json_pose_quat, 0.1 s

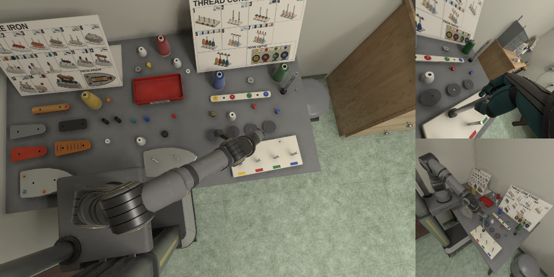R 202 -485 172, 0 0 -100, 42 -91 0, 13, tips 13 29 104, 18 55 105, 4 55 105. Base. Camera 48 -312 1095, 19 -3 -98, -15 -99 0
{"arm": {"position": [0.202, -0.485, 0.172], "rotation": [0.001, -0.976, -0.217, 0.002], "gripper": 0.013, "thumb": [0.013, 0.029, 0.104], "index": [0.018, 0.055, 0.105], "middle": [0.004, 0.055, 0.105]}, "base": [0.000, 0.000, 0.000]}

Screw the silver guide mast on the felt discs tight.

{"arm": {"rotation": [0.000, -0.981, -0.195, -0.001], "gripper": 0.010, "thumb": [0.013, 0.031, 0.104], "index": [0.018, 0.052, 0.105], "middle": [0.004, 0.051, 0.105]}}
